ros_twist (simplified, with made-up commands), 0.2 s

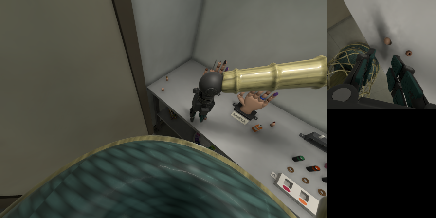R 473 -1 832, -1 0 -100, 40 -92 0, 36. Camera 115 28 1366, 51 23 -83, 41 -91 0

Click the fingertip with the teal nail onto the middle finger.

twist: {linear: {x: 0.032, y: 0.012, z: -0.047}, angular: {x: 0.00, y: 0.00, z: -0.04}}
gripper: {position: 0.036}
